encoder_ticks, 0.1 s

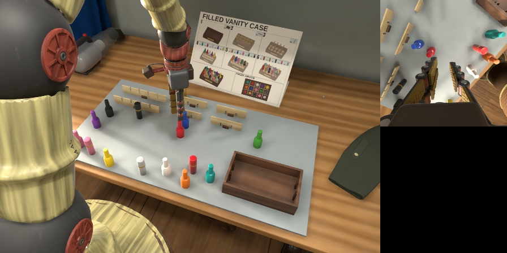R joints -11 23 29 95 -1 33 61, 573 105 174, 0 -1 -100, -75 -66 1, 26. Torso joints 316. Base. Camera -22 -247 820, 61 32 -72, 45 -89 -1
1922,2309,2379,3129,2039,2424,2738,26,316,0,0,2048

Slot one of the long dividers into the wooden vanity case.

1871,2351,2370,3081,2049,2431,2855,26,316,0,0,2048
